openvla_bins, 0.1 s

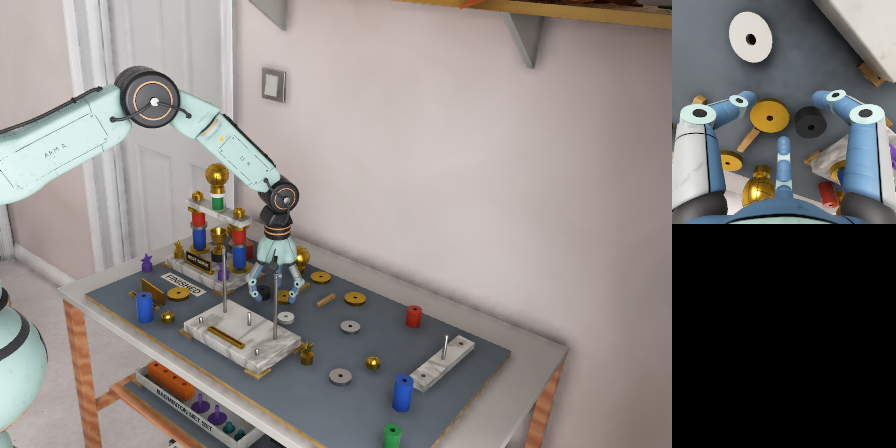R -142 161 1374, -6 91 41, -86 -25 44, 71, tips 0 -43 147, 38 22 146, -38 22 146. Base. Camera 754, 6 -91 -41

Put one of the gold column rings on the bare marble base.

128 130 129 128 128 128 93 128 133 128 124 126 128 132 126 128 128 128 128
